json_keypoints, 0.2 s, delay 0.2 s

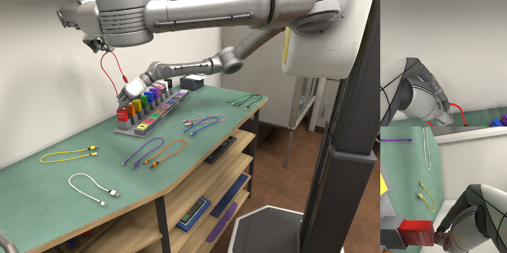R 784 39 943, 73 16 -67, -7 99 15, 0, tips 17 41 133, 18 56 135, 7 48 68, -11 47 60. L 788 44 1185, -7 -57 -82, -99 12 0, 0, tips 19 -48 123, 19 -58 125, 7 -48 68, -11 -47 60. Base. Camera 127 865 1373, 33 -82 -48, -94 -35 -4
{"right": {"points": [696.4, 19.6, 1022.9, 784.3, 28.7, 941.1, 782.9, 48.4, 944.2], "thumb": [17.1, 41.3, 133.3], "index": [17.9, 56.1, 135.2], "middle": [6.9, 48.4, 67.8], "ring": [-11.0, 46.5, 60.0]}, "left": {"points": [795.8, 113.0, 1283.0, 777.8, 45.6, 1184.9, 797.7, 43.2, 1184.9], "thumb": [19.1, -47.9, 123.5], "index": [19.4, -58.4, 124.6], "middle": [7.3, -48.2, 68.0], "ring": [-11.1, -47.0, 60.1]}, "base": [0.0, 0.0, 0.000]}

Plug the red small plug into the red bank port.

{"right": {"points": [696.8, 19.7, 1014.2, 783.8, 28.7, 931.4, 782.4, 48.4, 934.4], "thumb": [21.8, 76.4, 114.7], "index": [25.9, 20.3, 113.3], "middle": [6.8, 47.8, 68.0], "ring": [-11.0, 46.4, 60.3]}, "left": {"points": [797.3, 113.2, 1282.1, 779.2, 45.7, 1184.0, 799.1, 43.4, 1184.0], "thumb": [24.1, -79.9, 102.4], "index": [26.3, -29.0, 102.1], "middle": [7.3, -48.0, 67.8], "ring": [-11.1, -47.1, 60.2]}, "base": [0.1, 0.0, 0.000]}
